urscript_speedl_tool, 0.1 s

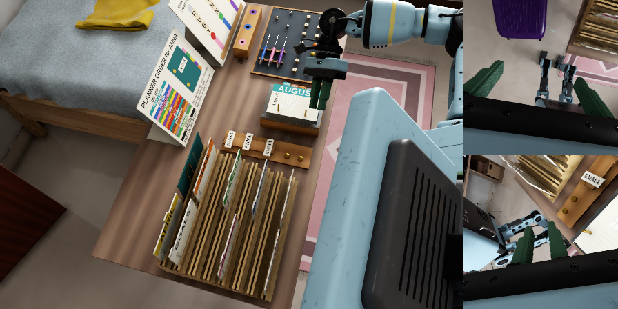R 154 870 565, -22 57 -79, -56 60 58, 22. L -34 648 -67, 0 100 0, 28 0 96, 110. Base. Camera 1036, -8 89 44, 100 9 0

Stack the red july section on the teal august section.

speedl(in_tool([0.168, -0.072, 0.194, -0.31, -0.76, -1.08]), a=5) # right
rq_move(204) # right
speedl(in_tool([0.000, 0.000, 0.000, 0.00, 0.00, 0.00]), a=5) # left
rq_move(0) # left
set_base([0.000, 0.000, 0.00])
